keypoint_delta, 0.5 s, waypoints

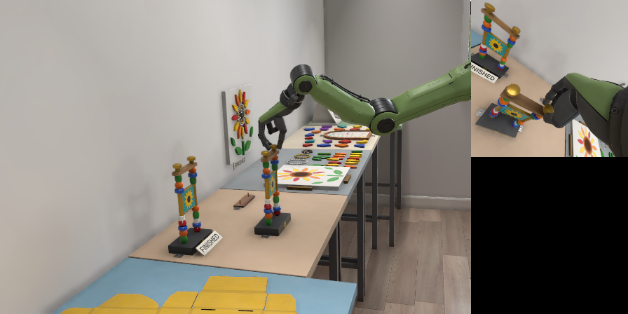R 96 308 1471, 6 99 12, -88 0 48, 14, tips 12 32 124, 25 60 125, 5 62 125, -10 41 57. Base. Camera 554, -1 22 97, 100 6 0

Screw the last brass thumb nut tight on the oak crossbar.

R503498508481503491508502482t507527489i497486494m501488494r500500500 B500500500
